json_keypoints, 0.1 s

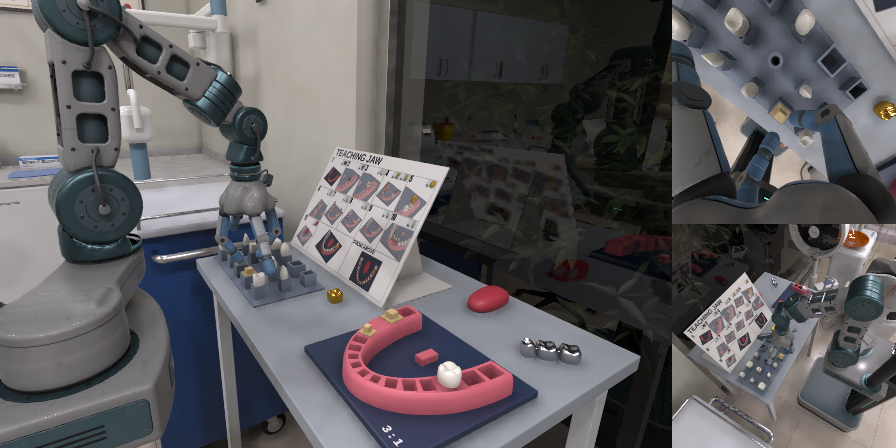R 364 226 78, 0 5 -100, -1 -100 -5, 160, tips 0 -126 136, 22 0 158, 0 126 136, -22 0 158. Base. Camera 142 -542 383, 46 83 -30, 87 -49 0
{"arm": {"points": [363.4, 219.5, 197.7, 364.4, 315.9, 82.6, 363.1, 135.8, 73.1], "thumb": [0.0, -126.5, 135.6], "index": [22.0, 0.0, 157.7], "middle": [0.0, 126.1, 135.6], "ring": [-22.1, 0.0, 157.9]}, "base": [0.0, 0.0, 0.000]}

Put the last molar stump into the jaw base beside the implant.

{"arm": {"points": [362.6, 227.3, 181.5, 359.6, 324.5, 67.2, 364.6, 144.5, 56.3], "thumb": [0.0, -126.6, 135.7], "index": [21.7, 0.0, 157.7], "middle": [0.0, 126.4, 135.3], "ring": [-21.8, 0.0, 157.8]}}
